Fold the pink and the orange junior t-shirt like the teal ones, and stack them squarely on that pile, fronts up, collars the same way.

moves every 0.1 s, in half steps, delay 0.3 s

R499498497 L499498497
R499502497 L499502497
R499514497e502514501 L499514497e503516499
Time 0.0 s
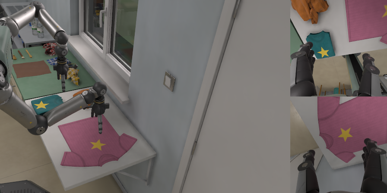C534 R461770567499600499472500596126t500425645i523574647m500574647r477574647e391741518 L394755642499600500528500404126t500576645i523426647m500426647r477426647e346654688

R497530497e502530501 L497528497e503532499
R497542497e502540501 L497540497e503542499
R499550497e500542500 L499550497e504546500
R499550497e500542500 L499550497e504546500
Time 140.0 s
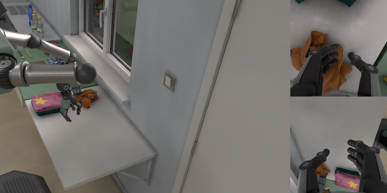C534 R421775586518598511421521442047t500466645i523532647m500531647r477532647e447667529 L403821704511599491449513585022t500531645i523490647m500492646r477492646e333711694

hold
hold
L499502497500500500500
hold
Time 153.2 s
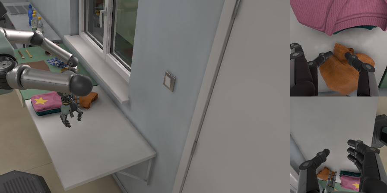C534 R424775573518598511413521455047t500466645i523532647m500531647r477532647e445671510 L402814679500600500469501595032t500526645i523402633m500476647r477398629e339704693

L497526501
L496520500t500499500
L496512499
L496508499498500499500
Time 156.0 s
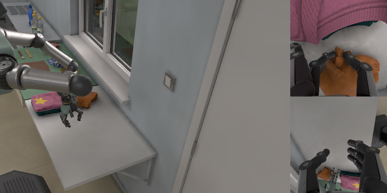C534 R424775573518598511413521455047t500466645i523532647m500531647r477532647e445671510 L401821681499600506481493598016t500519645i523402633m500486647r477397629e342707689

Lt500501500m500507499
Lm500507499
L496504499m500507499
Lm500506499
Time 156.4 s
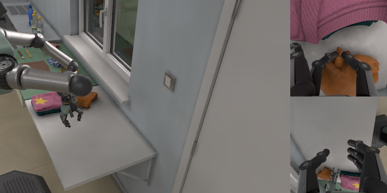C534 R424775573518598511413521455047t500466645i523532647m500531647r477532647e445671510 L401821681499600507481493598009t500517645i523402633m500491647r477397629e342707689

Lt500495499m500508497r500501501
Lt500485494i500498498m500521487r500505504
Lt500476489i500501501m500533477r500506505
Lt500474487i500504503m500535473r500506505
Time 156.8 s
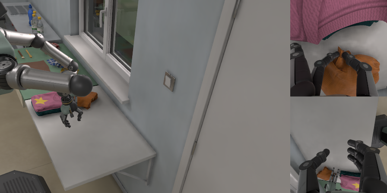C534 R424775573518598511413521455047t500466645i523532647m500531647r477532647e445671510 L401821681499600506481493598005t500518645i523402633m500495647r477397629e342707689

L496504499i500505504m500535474r500506505
Li500505504r500506505
Li500505504r500507505
Lr500507505
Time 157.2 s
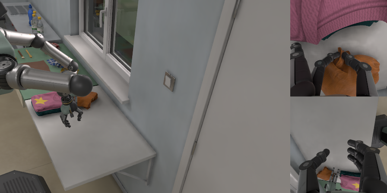C534 R424775573518598511413521455047t500466645i523532647m500531647r477532647e445671510 L401822681498600506481494598001t500516644i523405636m500497646r477403634e342707689

hold
Lr500505503
hold
L498498499
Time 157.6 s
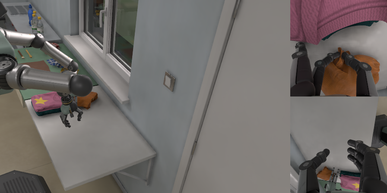C534 R424775573518598511413521455047t500466645i523532647m500531647r477532647e445671510 L401822681499600506481494598001t500516644i523411640m500497646r477410639e342707689

L498492499r500503501
L500484500r500503501
L503474499r500503502
L503466499r500504502
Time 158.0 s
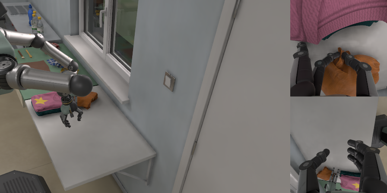C534 R424775573518598511413521455047t500466645i523532647m500531647r477532647e445671510 L401821681498600506481494598001t500516644i523413641m500497646r477415642e342707689

L504462500r500504502
L504464500r500502500
L503472499r500501500
L502478501r500502501
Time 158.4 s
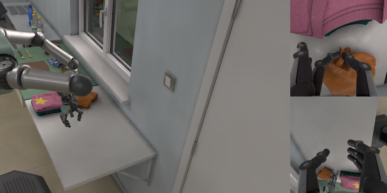C534 R424775573518598511413521455047t500466645i523532647m500531647r477532647e445671510 L402816681499600506481494598001t500516644i523413641m500497646r477419644e342705691

L500484500r500502501
hold
L498496499
L498498499
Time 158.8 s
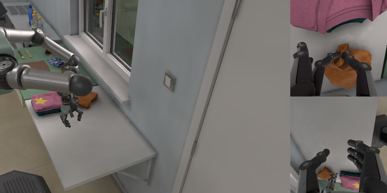C534 R424775573518598511413521455047t500466645i523532647m500531647r477532647e445671510 L403810681498600506481494598001t500516644i523413641m500497646r477421645e342701692

hold
hold
L502492501
L504484501499502497500
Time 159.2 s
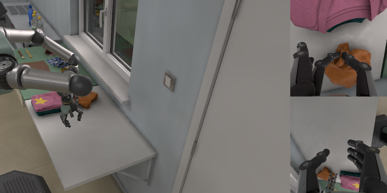C534 R424775573518598511413521455047t500466645i523532647m500531647r477532647e445671510 L403810681498600506481494598001t500516644i523413641m500497646r477422645e342701692

R499498497 L508474503497504497500
L509466503497504497500
R497498497 L512456502498506495500
R497498497 L515452501498506493500
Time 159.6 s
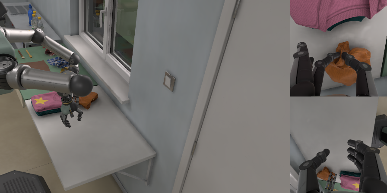C534 R424775573518598511413521455047t500466645i523532647m500531647r477532647e445671510 L404808681499600505482495598001t500516644i523413641m500497646r477422645e342700692

R500498496 L516448502498508493500
R500498496 L515448499498508493500
R500500496 L516448497498508493500
R500500496 L514446497500508494500e498470506
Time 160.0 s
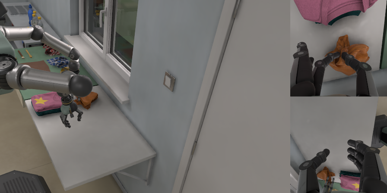C534 R424775573518598511413521455047t500466645i523532647m500531647r477532647e445671509 L407800682503600504485497599001t500516644i523413641m500497646r477422645e340696695

R500498494 L511446498500510494500e495466507
R498498493 L511448498501510492500
R498498495 L512448496503510492500
R500498496 L513448494503510492500
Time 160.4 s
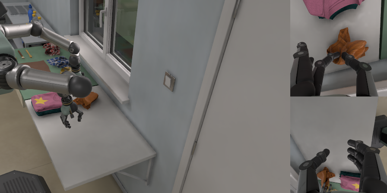C534 R425775572518598511413521456047t500466645i523532647m500531647r477532647e445672508 L411787681509600502492498600001t500516644i523413641m500497646r477422645e339690697

R500498496 L513446494503510492500
R500498494500502500500 L512448492503510492500
R500498494 L513448488505510491500
R498498493500502500500 L514450486506510489500
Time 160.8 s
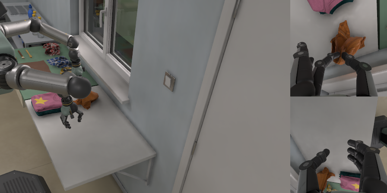C534 R425775571518598511413521455047t500466645i523532647m500531647r477532647e445672506 L414776681515599503499497600001t500516644i523413641m500497646r477422645e337683699

R498498493 L514448484508510490500
R500500494500502500500 L511450483508510490500
R500500494 L513450481508512490500
R500498494501502498500 L511452481510512491500e509472493
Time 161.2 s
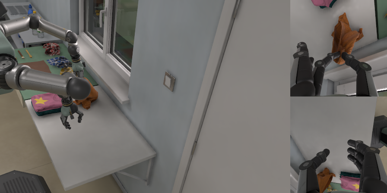C534 R425775569517598511412520457047t500466645i523532647m500531647r477532647e444672504 L418765678522597505506493600001t500516644i523413641m500497646r477422645e336678700

R498498493501504498500 L513450477510512491500e507470494
R498498493 L511452476510512491500e504474495
R500498494502502501500 L509452476510510491500e507472492
R500498494 L509452476510510491500e505464491
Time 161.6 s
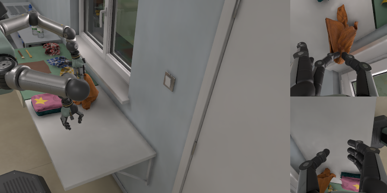C534 R426775568518598511412521458047t500466645i523532647m500531647r477532647e444672502 L421755674529595510514485598001t500516644i523413641m500497646r477422645e336673699

R501498492500502500500 L507450475510512491500e504454489
R499498491500502500500 L505452476509512493500e504458489
R498498493500502500500 L503452474509510493500
R500498494500502500500 L503454474509510493500
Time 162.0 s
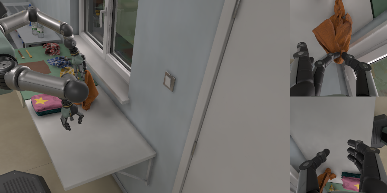C534 R426775566518598511411521460047t500466645i523532647m500531647r477532647e443673500 L424744669537592514521477595001t500516644i523413641m500497646r477422645e337666698

R501500492500502500500 L504454472509512493500e506464485
R501498492500502500500 L504452472509512493500e503448480
R501498492 L504452467509510493500e506454479
R499498491500502500500 L503454469509510493500
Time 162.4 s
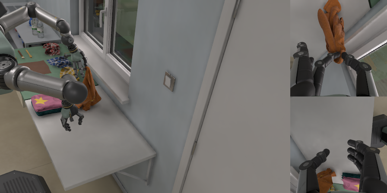C534 R427775565518598511410521461047t500466645i523532647m500531647r477532647e442673498 L426735664543589517527469591001t500516644i523413641m500497646r477422645e338658695

R500498494 L503456469509510493500
R500498494500502500500 L503456469511510493500e506460477
R500498494 L504458467511510493500e507450469
R499498491500502500500 L502458465511510493500e505454470
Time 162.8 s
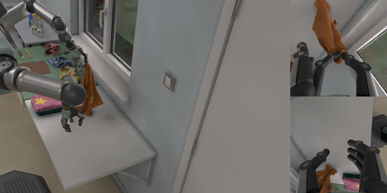C534 R427775563518598510410520462047t500466645i523532647m500531647r477532647e441673495 L427725657549585519533461586001t500516644i523413641m500497646r477422645e339649691

R501498492 L501458464509510493500
R501498492 L501458464509510493500
R500498494500502500500 L502458467511510493500
R500498494 L502460467510510495500e504462467
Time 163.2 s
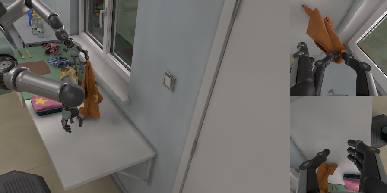C534 R428775562518598510409520463047t500466645i523532647m500531647r477532647e440673493 L429717651554581522536454581001t500516644i523413641m500497646r477422645e340639685

R501498492 L501464468508510495500e499454463
R500498494503502499500 L497470473508508496500e498466471
R500498496 L497478480505506498500
R497500497500500500500 L496484488503504497500
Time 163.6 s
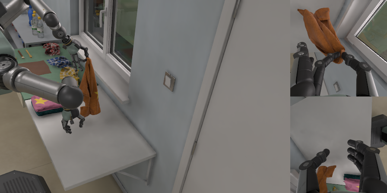C534 R429775560517598510409520464047t500466645i523532647m500531647r477532647e439674490 L430707642560577523540446574001t500516644i523413641m500497646r477422645e341632679

R497498501 L497490497
hold
hold
L496498499
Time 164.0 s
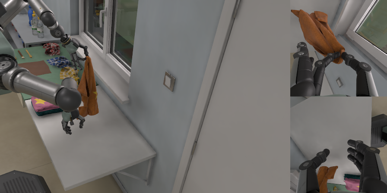C534 R429775558518598511409520465047t500466645i523532647m500531647r477532647e437674487 L430703638563574524542442570001t500516644i523413641m500497646r477422645e341627675

hold
hold
hold
R495498502
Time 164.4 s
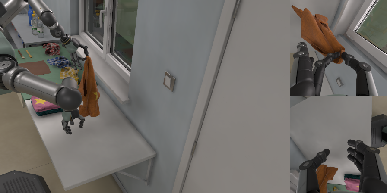C534 R429775559518598511409520465047t500466645i523532647m500531647r477532647e437674488 L430703638563574524542442570001t500516644i523413641m500497646r477422645e341627675

hold
hold
hold
hold
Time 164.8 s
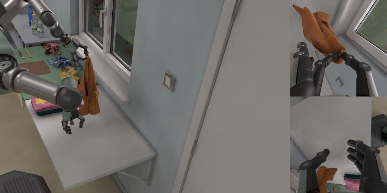C534 R429775559518598511409520465047t500466645i523532647m500531647r477532647e438674488 L430703638563574524542442570001t500516644i523413641m500497646r477422645e341627674

hold
hold
hold
hold
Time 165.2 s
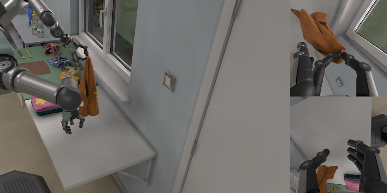C534 R429775559518598511409520465047t500466645i523532647m500531647r477532647e438674488 L430703638563574524542442570001t500516644i523413641m500497646r477422645e341627674

hold
hold
hold
hold
